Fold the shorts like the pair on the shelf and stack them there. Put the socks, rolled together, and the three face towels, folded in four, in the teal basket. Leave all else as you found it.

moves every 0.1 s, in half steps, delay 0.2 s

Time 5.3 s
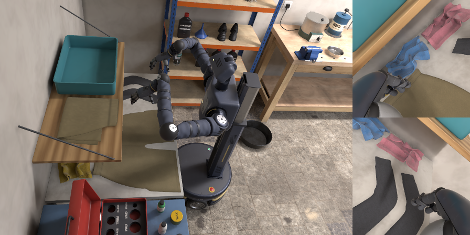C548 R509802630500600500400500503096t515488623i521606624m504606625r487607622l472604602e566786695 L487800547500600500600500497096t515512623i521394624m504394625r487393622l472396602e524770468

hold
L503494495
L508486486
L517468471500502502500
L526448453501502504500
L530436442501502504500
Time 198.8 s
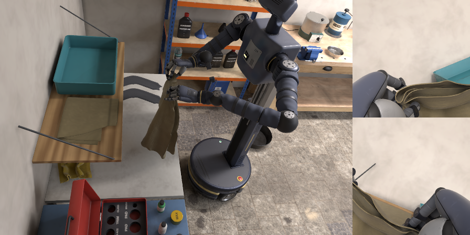C548 R520732527447573456422438491000t516534625i521549625m504548626r488547622l473561609e568759617 L523732494439573530578561509000t523445618i521429625m504456624r488445622l473413610e641703443

hold
hold
hold
hold
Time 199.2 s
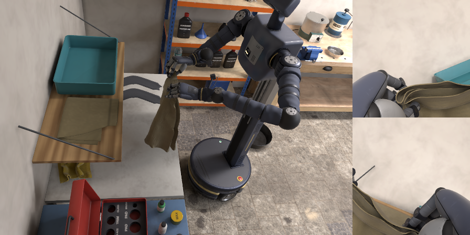C548 R520730527447573456422438491000t516534625i521549625m504548626r488547622l473561609e568757618 L523730494439573530578561509000t523445618i521429625m504456624r488445622l473413610e641702443

hold
hold
hold
hold
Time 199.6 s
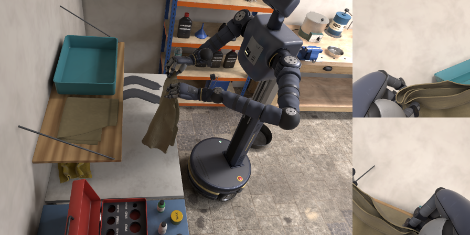C548 R520730527447573456422438491000t516534625i521549625m504548626r488547622l473561609e568756618 L523730494439573530578561509000t523445618i521429625m504456624r488445622l473413610e641701443

hold
hold
hold
hold
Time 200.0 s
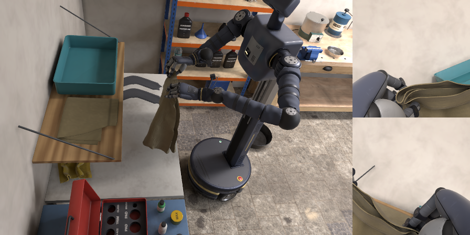C548 R520730527447573456422438491000t516534625i521549625m504548626r488547622l473561609e568756618 L523730494439573530578561509000t523445618i521429625m504456624r488445622l473413610e641701443

hold
hold
hold
hold
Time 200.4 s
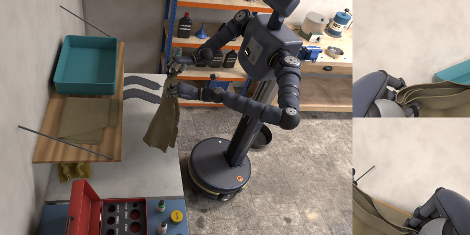C548 R520730527447573456422438491000t516534625i521549625m504548626r488547622l473561609e568756618 L523730494439573530578561509000t523445618i521429625m504456624r488445622l473413610e641701443

hold
L502498502
hold
hold
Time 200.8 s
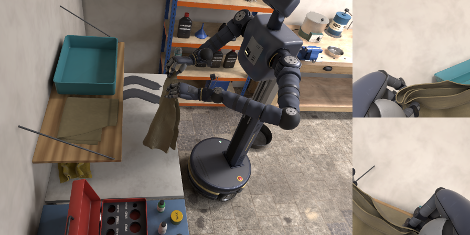C548 R520730527447573456422438491000t516534625i521549625m504548626r488547622l473561609e568756618 L523730494439573530578561509000t523445618i521429625m504456624r488445622l473413610e641701443

hold
hold
hold
hold
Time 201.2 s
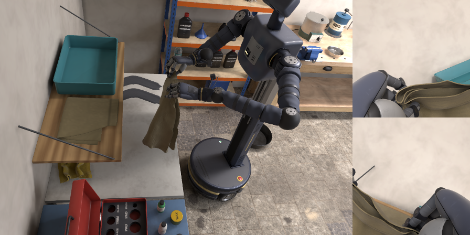C548 R520730527447573456422438491000t516534625i521549625m504548626r488547622l473561609e568756618 L523730494439573530578561509000t523445618i521429625m504456624r488445622l473413610e641702443

hold
hold
hold
hold
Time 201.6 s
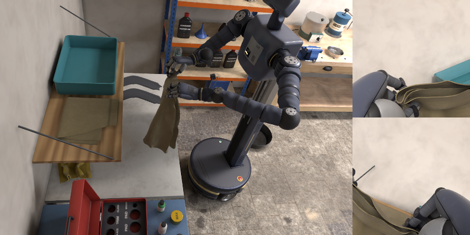C548 R520730527447573456422438491000t516534625i521549625m504548626r488547622l473561609e568756618 L523730494439573530578561509000t523445618i521429625m504456624r488445622l473413610e641702443

hold
hold
hold
hold
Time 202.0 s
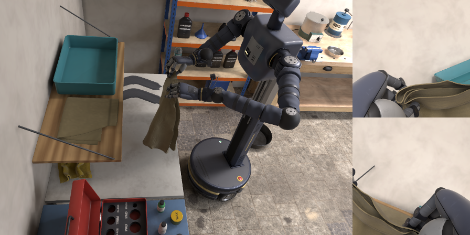C548 R520730527447573456422438491000t516534625i521549625m504548626r488547622l473561609e568756618 L523730494439573530578561509000t523445618i521429625m504456624r488445622l473413610e641702443

hold
hold
hold
hold
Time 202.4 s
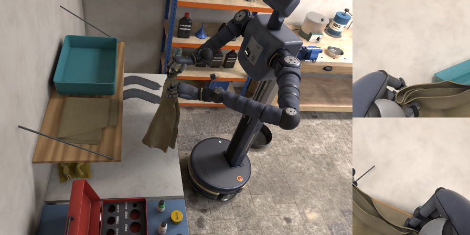C548 R520730527447573456422438491000t516534625i521549625m504548626r488547622l473561609e568756618 L523730494439573530578561509000t523445618i521429625m504456624r488445622l473413610e641702443

hold
hold
hold
hold
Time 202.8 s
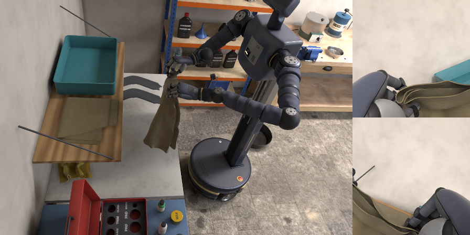C548 R520730527447573456422438491000t516534625i521549625m504548626r488547622l473561609e568756618 L523730494439573530578561509000t523445618i521429625m504456624r488445622l473413610e641702443

hold
hold
hold
hold
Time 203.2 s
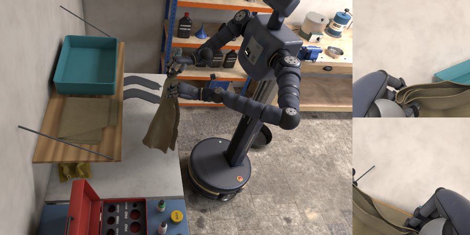C548 R520730527447573456422438491000t516534625i521549625m504548626r488547622l473561609e568756618 L523730494439573530578561509000t523445618i521429625m504456624r488445622l473413610e641702443

hold
hold
hold
hold
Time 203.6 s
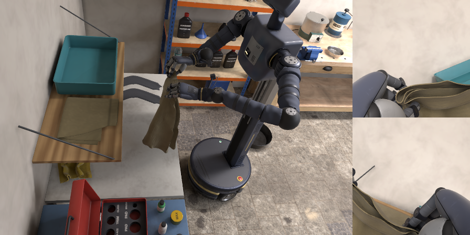C548 R520730527447573456422438491000t516534625i521549625m504548626r488547622l473561609e568756618 L523730494439573530578561509000t523445618i521429625m504456624r488445622l473413610e641702443

hold
hold
hold
hold
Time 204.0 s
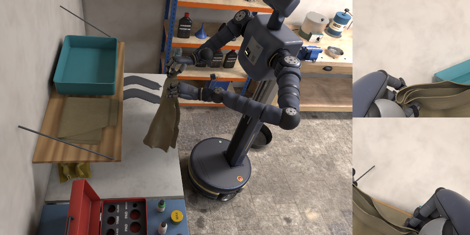C548 R520730527447573456422438491000t516534625i521549625m504548626r488547622l473561609e568756618 L523730494439573530578561509000t523445618i521429625m504456624r488445622l473413610e641702443

hold
hold
hold
hold
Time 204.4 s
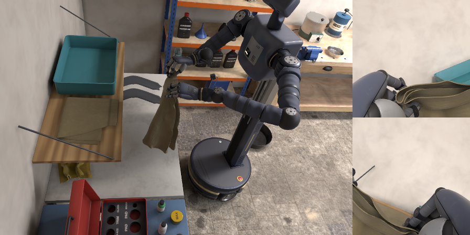C548 R520730527447573456422438491000t516534625i521549625m504548626r488547622l473561609e568756618 L523730494439573530578561509000t523445618i521429625m504456624r488445622l473413610e641702443

hold
B505500500
B518500500
B533500499
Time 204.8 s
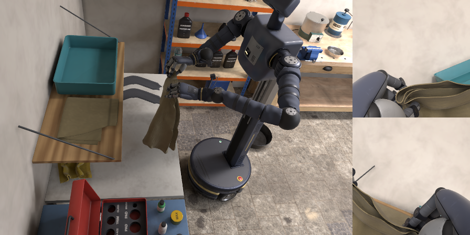C548 R519729527447573456422438491000t516534625i521549625m504548626r488547622l473561609e567756617 L523730494439573530578562509000t523445618i521429625m504456624r488445622l473413610e641702442

B545500497
L482508493 B552500496
B553499497
B548499497
